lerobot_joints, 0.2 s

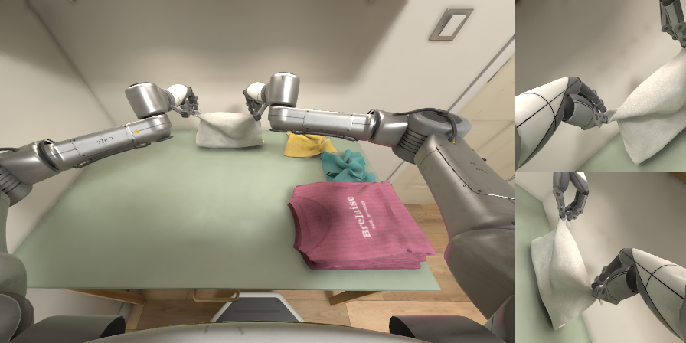R joints 74 39 -72 102 27 -56 51, 756 11 963, 44 -1 -90, 71 62 34, 0, tips 17 44 135, 25 56 136, 3 54 135, -11 51 131. L joints 55 63 -58 111 21 -54 66, 757 249 962, 44 0 -90, -88 18 -44, 0, tips 18 -49 134, 24 -67 134, 7 -63 137, -11 -60 131. Torso joints 633. Base. Head 0 49. Camera 134 1 1328, 66 0 -76, 0 -100 0
{"right_j1.pos": 73.7, "right_j2.pos": 39.3, "right_j3.pos": -71.7, "right_j4.pos": 101.7, "right_j5.pos": 27.4, "right_j6.pos": -55.7, "right_j7.pos": 50.8, "right_grip.pos": 0, "right_thumb_x.pos": 17.4, "right_thumb_y.pos": 44.0, "right_thumb_z.pos": 134.6, "right_index_x.pos": 25.1, "right_index_y.pos": 56.5, "right_index_z.pos": 136.3, "right_middle_x.pos": 3.5, "right_middle_y.pos": 53.9, "right_middle_z.pos": 135.3, "right_ring_x.pos": -11.3, "right_ring_y.pos": 51.1, "right_ring_z.pos": 131.2, "left_j1.pos": 54.9, "left_j2.pos": 62.8, "left_j3.pos": -57.7, "left_j4.pos": 110.7, "left_j5.pos": 21.5, "left_j6.pos": -54.2, "left_j7.pos": 65.5, "left_grip.pos": 0, "left_thumb_x.pos": 18.3, "left_thumb_y.pos": -49.2, "left_thumb_z.pos": 134.0, "left_index_x.pos": 24.5, "left_index_y.pos": -67.4, "left_index_z.pos": 134.3, "left_middle_x.pos": 6.8, "left_middle_y.pos": -62.6, "left_middle_z.pos": 136.7, "left_ring_x.pos": -11.2, "left_ring_y.pos": -59.5, "left_ring_z.pos": 131.3, "t1.pos": 632.7, "forward.pos": 0.0, "left.pos": 0.0, "turn_left.pos": 0.0, "pan.pos": 0.0, "tilt.pos": 48.8}

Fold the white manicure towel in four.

{"right_j1.pos": 73.5, "right_j2.pos": 40.3, "right_j3.pos": -72.7, "right_j4.pos": 105.2, "right_j5.pos": 28.7, "right_j6.pos": -57.6, "right_j7.pos": 52.7, "right_grip.pos": 0, "right_thumb_x.pos": 22.3, "right_thumb_y.pos": 80.2, "right_thumb_z.pos": 115.9, "right_index_x.pos": 20.2, "right_index_y.pos": 34.5, "right_index_z.pos": 126.0, "right_middle_x.pos": 5.2, "right_middle_y.pos": 43.0, "right_middle_z.pos": 129.2, "right_ring_x.pos": -11.3, "right_ring_y.pos": 51.9, "right_ring_z.pos": 131.3, "left_j1.pos": 53.8, "left_j2.pos": 64.3, "left_j3.pos": -57.9, "left_j4.pos": 114.2, "left_j5.pos": 23.2, "left_j6.pos": -56.1, "left_j7.pos": 66.0, "left_grip.pos": 0, "left_thumb_x.pos": 22.1, "left_thumb_y.pos": -81.6, "left_thumb_z.pos": 116.1, "left_index_x.pos": 22.6, "left_index_y.pos": -51.9, "left_index_z.pos": 128.6, "left_middle_x.pos": 5.8, "left_middle_y.pos": -47.3, "left_middle_z.pos": 129.6, "left_ring_x.pos": -11.2, "left_ring_y.pos": -60.3, "left_ring_z.pos": 131.3, "t1.pos": 631.7, "forward.pos": 0.1, "left.pos": 0.1, "turn_left.pos": 0.0, "pan.pos": -0.2, "tilt.pos": 48.8}
